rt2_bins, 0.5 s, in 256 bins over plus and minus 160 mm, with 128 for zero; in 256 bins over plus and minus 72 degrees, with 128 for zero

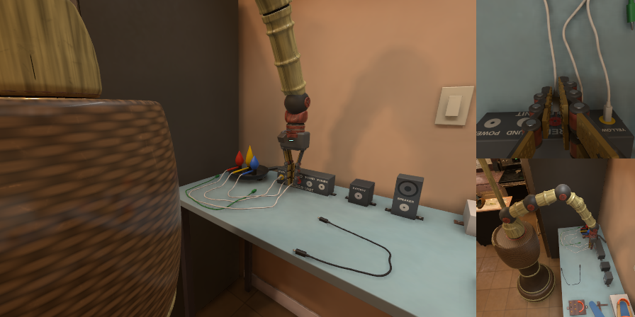R 691 -138 48, 0 0 -100, 16 99 0, 9. Base. Camera -72 -387 322, 82 52 -24, 54 -84 0

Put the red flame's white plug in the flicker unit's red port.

0 131 126 127 128 128 127 255 128 128 128
